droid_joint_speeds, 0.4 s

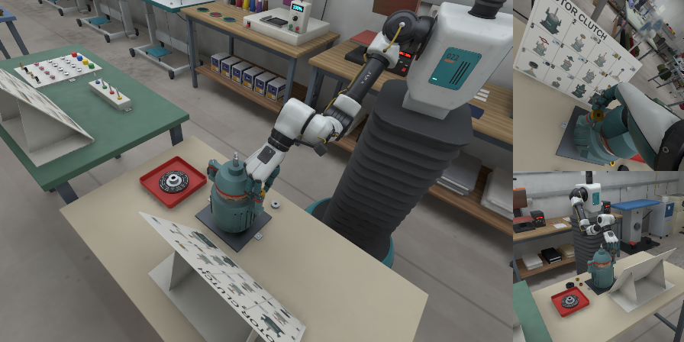R joints 33 13 91 2 -87 16, 583 -339 220, 1 1 -100, 95 -32 0, 18, tips 13 30 124, 24 61 125, 7 65 125, -10 43 56, -22 42 51. Torso joints 374. Base. Camera 1012 -171 770, -64 -28 -71, -48 87 8

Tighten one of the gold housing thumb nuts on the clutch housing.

[0.03, 0.00, 0.03, 0.00, -0.06, -0.01, 0.66, -0.005, -0.046, 0.007, 0.002, 0.031, 0.003, 0.001, 0.034, 0.006, -0.001, -0.005, 0.008, 0.000, -0.003, 0.004, 0.000, 0.000, 0.000, 0.000]
